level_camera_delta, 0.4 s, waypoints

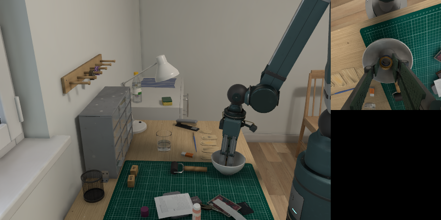R 266 661 1089, -7 100 2, -35 0 -94, 42. Camera 1474, 0 36 93, 100 1 0

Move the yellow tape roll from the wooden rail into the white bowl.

R500500500500500500515
